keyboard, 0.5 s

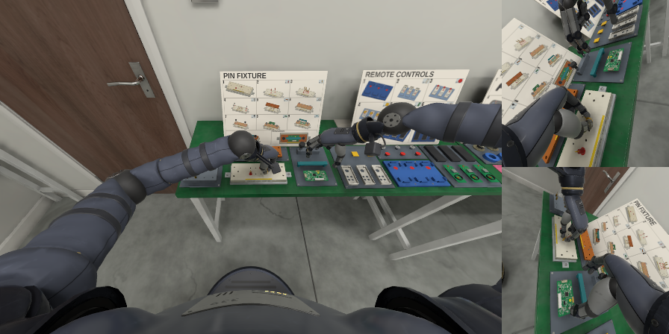R 243 431 373, 0 100 0, -83 0 56, 74, tips 15 2 125, 23 91 125, 7 91 125, -10 40 66, -22 39 59. L 60 499 374, 0 100 0, -70 0 -72, 0, tips 15 -38 124, 16 -56 125, 6 -45 63, -10 -42 56, -22 -41 51. Base. Head 0 52. Camera 1348, 0 79 62, 100 0 0

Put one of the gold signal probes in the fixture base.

R> x1 L> a1 f6 thumb -1 5 2 index -1 -6 2 ring 0 -1 0
